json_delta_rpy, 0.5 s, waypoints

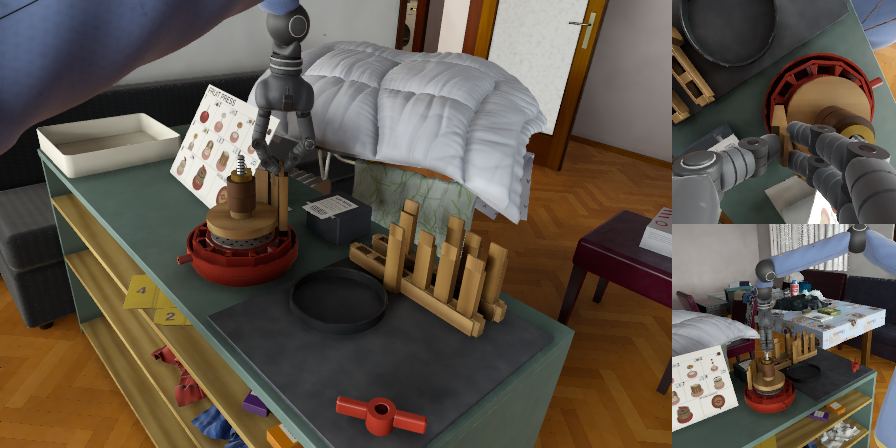R 752 166 229, -3 2 -100, -84 54 4, 2, tips 0 -13 176, 15 11 177, -15 12 177. Base. Camera 229 -636 600, 57 68 -47, 78 -62 6

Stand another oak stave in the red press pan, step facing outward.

{"arm": {"position": {"x": 0.0, "y": 0.0, "z": -20.0}, "rotation": {"roll": 0.0, "pitch": 0.0, "yaw": 0.1}, "grip": 0.00, "thumb": {"thumb_x": 0.0, "thumb_y": 27.2, "thumb_z": -15.3}, "index": {"index_x": 0.0, "index_y": -23.0, "index_z": -11.0}, "middle": {"middle_x": 0.0, "middle_y": -20.4, "middle_z": -9.8}}, "base": {"forward": 0.0, "left": 0.1, "turn_left": 0.0}}
